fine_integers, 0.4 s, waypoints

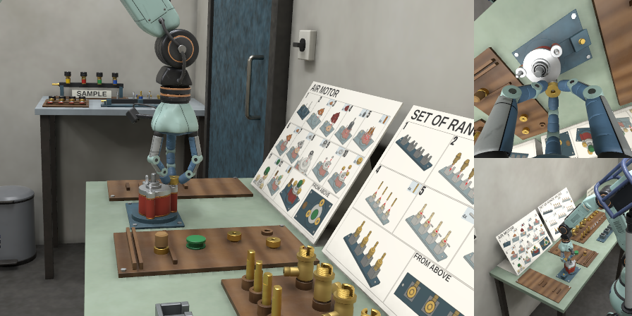R 401 28 81, 0 1 -100, 87 49 0, 20, tips 0 -18 146, 16 8 146, -15 10 146. Base. Camera 225 -1052 364, 27 94 -22, 96 -26 4
40054,2839,8136,-15825,-27095,-92,2012,0,-1805,14645,1594,844,14597,-1523,977,14615,0,0,0

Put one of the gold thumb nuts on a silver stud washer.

40000,2893,8038,-15781,-27107,-96,2751,0,-2272,14665,1996,1053,14617,-1876,1235,14643,-12,13,0
